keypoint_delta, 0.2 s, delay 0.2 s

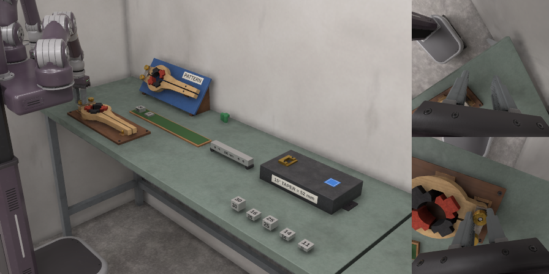R -593 892 2203, 0 100 -2, -95 1 32, 26. L -779 772 2259, 0 100 -1, 4 1 100, 44. Base. Camera 961, 0 44 90, 100 0 0

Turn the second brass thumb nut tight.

R501500499463500498534500505 L500500500500500500500500500 B500500500
